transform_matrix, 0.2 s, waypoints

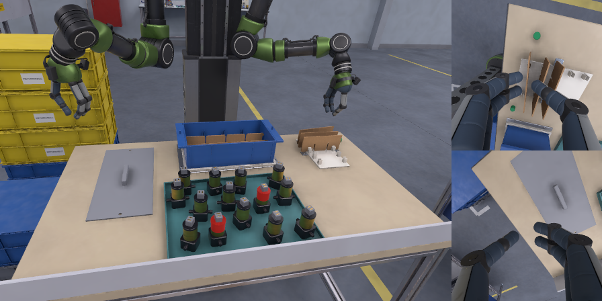R 343 -461 221, 0 0 -100, 45 89 0, 21, tips 0 -20 146, 12 18 146, -12 18 146. L 221 427 144, -8 -1 -100, 99 12 -8, 12, tips 0 15 146, 12 -14 146, -12 -14 147. Base. Camera 1145 -202 561, -83 19 -52, 19 98 5
right matrix: -0.895 0.447 -0.005 0.343 0.447 0.895 0.004 -0.461 0.006 0.001 -1.000 0.221; gripper: 0.021; thumb: 0.000 -0.020 0.146; index: 0.012 0.018 0.146; middle: -0.012 0.018 0.146
left matrix: -0.117 0.990 -0.081 0.221 0.993 0.117 -0.007 0.427 0.002 -0.081 -0.997 0.144; gripper: 0.012; thumb: 0.000 0.015 0.146; index: 0.012 -0.014 0.146; middle: -0.012 -0.014 0.147
base: 0.000 0.000 0.000

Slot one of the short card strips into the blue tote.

right matrix: -0.891 0.453 -0.004 0.343 0.453 0.891 -0.005 -0.460 0.002 -0.006 -1.000 0.222; gripper: 0.022; thumb: 0.000 -0.020 0.145; index: 0.012 0.018 0.147; middle: -0.012 0.018 0.147
left matrix: -0.115 0.990 -0.083 0.218 0.993 0.115 -0.012 0.431 -0.003 -0.084 -0.996 0.110; gripper: 0.014; thumb: 0.000 0.016 0.146; index: 0.012 -0.015 0.146; middle: -0.012 -0.015 0.147
